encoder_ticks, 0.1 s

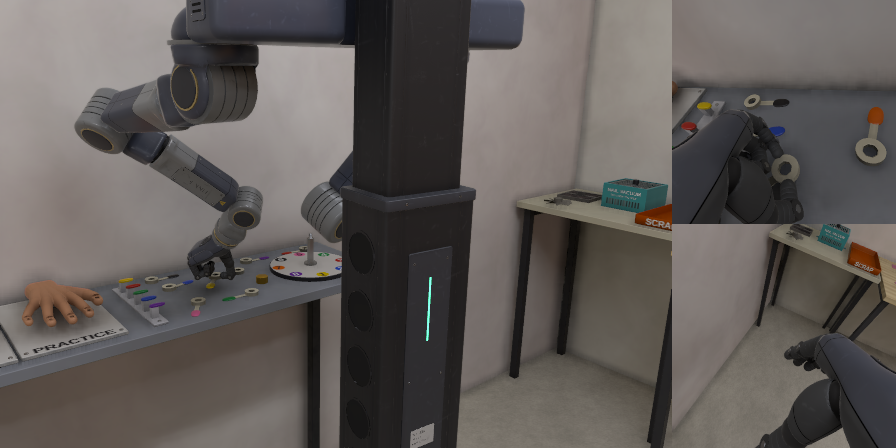R joints -56 35 125 127 -12 -65 6, 304 -438 833, 34 4 -94, 13 -99 0, 96, tips 15 -12 123, 21 106 124, 4 106 125, -13 107 122, -28 104 102. L joints 16 74 -133 98 -154 77 -17, 447 83 739, 22 -24 -95, -73 -68 0, 14, tips 17 -26 107, 17 -66 108, 6 -44 69, -10 -40 61, -21 -39 55. Torso joints 557. Base. Camera -789 551 1213, 81 -52 -26, -54 -84 1
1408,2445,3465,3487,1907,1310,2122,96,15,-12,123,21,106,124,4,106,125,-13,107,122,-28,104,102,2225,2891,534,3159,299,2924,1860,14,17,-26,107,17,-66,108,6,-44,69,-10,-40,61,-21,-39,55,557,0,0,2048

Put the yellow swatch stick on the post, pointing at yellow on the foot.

1409,2444,3465,3487,1907,1310,2122,96,15,-12,123,21,106,124,4,106,125,-13,107,122,-28,104,102,2184,2919,606,3179,374,2992,1848,0,17,-33,104,19,-57,104,6,-44,66,-10,-40,58,-21,-39,53,557,0,0,2048
